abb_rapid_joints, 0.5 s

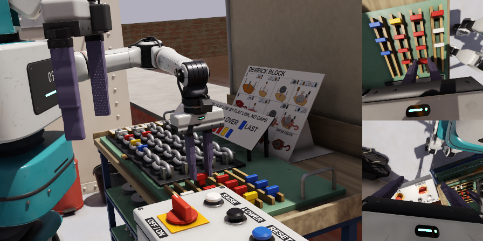R joints 143 58 -100 121 -47 105 -113, 290 -235 329, 0 0 -100, 0 100 0, 128. L joints 94 45 -100 110 -89 83 3, 427 183 71, 0 0 -100, -88 -47 0, 33. Torso joints 379. Base. Camera 470 -797 454, -8 97 -24, 99 7 -8
T_ROB_R: MoveAbsJ [143.2,57.6,-100.3,121.1,-47.3,104.9,-113.3], vmax, fine, tool0;
T_ROB_R: g_MoveTo 128.0;
T_ROB_L: MoveAbsJ [94.4,44.7,-99.7,110.2,-89.4,82.6,3.1], vmax, fine, tool0;
T_ROB_L: g_MoveTo 32.7;
Set_torso [379.0];
Set_base [0.0,0.0,0.0];

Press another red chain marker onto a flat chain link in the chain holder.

T_ROB_R: MoveAbsJ [143.1,57.7,-100.3,121.2,-47.4,104.8,-113.4], vmax, fine, tool0;
T_ROB_L: MoveAbsJ [101.7,59.2,-97.3,118.3,-83.5,89.5,-3.5], vmax, fine, tool0;
T_ROB_L: g_MoveTo 0.4;
